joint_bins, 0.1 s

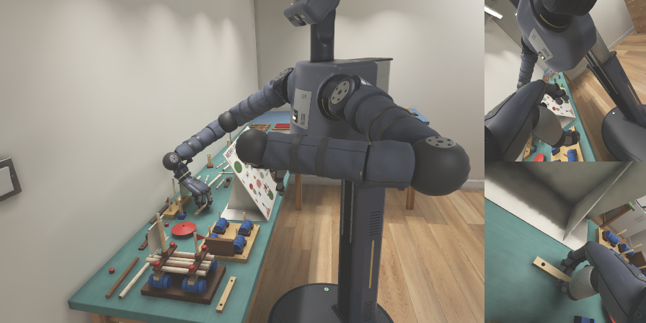R joints 52 41 -74 72 99 -91 -120, 447 -246 19, 0 0 -100, -83 55 0, 11, tips 15 33 124, 23 59 125, 6 59 125, -10 40 62, -21 39 56. L joints 33 79 -36 124 141 -87 -84, 266 231 293, -22 -32 -92, 52 76 -39, 61, tips 16 -9 124, 24 -85 125, 6 -85 125, -10 -40 66, -21 -39 59. Torso joints 728. Base. Camera 526 956 620, -20 -92 -33, -97 23 -7

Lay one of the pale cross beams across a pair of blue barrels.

131 132 131 136 130 124 134 0 128 128 128 128 128 128 128 128 128 128 128 127 128 128 128 128 128 128 128 128 128 128 162 128 128 128 128 128 128 128 128 128 128 128 128 128 128 128 128 128 128 128
